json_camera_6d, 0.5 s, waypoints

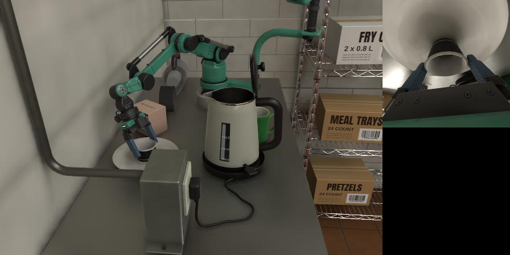R -136 56 1030, 40 89 23, 49 -42 76, 76. Camera 574, -4 -88 -47
{"arm": {"position": [-0.136, 0.056, 1.030], "rotation": [-0.773, 0.189, 0.606, 0.493, -0.423, 0.760], "gripper": 0.076}}

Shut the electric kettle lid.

{"arm": {"position": [-0.107, -0.024, 0.993], "rotation": [-0.834, 0.100, 0.542, 0.442, -0.466, 0.767], "gripper": 0.036}}
